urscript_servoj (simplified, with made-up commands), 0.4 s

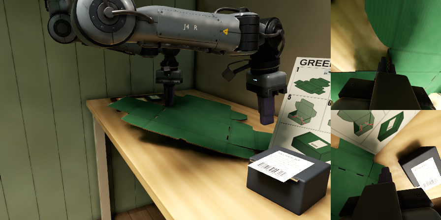R joints 0 4 3 91 -13 -81 23, 464 -277 123, 17 -4 -99, -21 -98 0, 0. L joints -3 0 -17 88 6 -85 59, 397 143 83, 0 0 -100, 74 -67 0, 6. Torso joints 631. Base. Camera -31 -716 322, 41 87 -28, 90 -43 0
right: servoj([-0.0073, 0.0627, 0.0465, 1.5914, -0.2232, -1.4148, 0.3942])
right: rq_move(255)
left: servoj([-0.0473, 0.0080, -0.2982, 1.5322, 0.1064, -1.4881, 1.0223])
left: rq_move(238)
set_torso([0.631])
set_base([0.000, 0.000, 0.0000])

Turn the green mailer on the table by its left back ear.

left: servoj([-0.1447, 0.0310, -0.2333, 1.6325, 0.0875, -1.4886, 0.9794])
left: rq_move(255)
set_base([0.000, 0.000, 0.0001])
